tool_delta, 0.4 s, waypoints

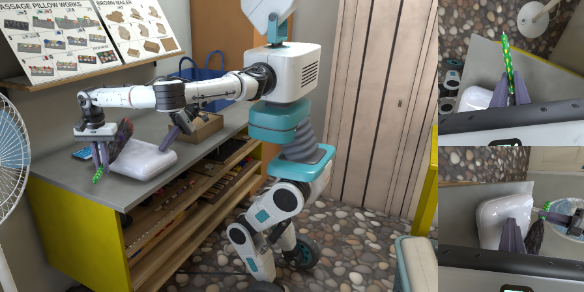R -236 550 1191, -54 56 -63, -36 -83 -43, 0. L -414 544 1010, -1 100 1, -100 -1 0, 14. Base. Camera 624, -1 42 91, 100 2 0

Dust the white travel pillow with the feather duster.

R499492504502500501500 L500429503501501499494 B500500500
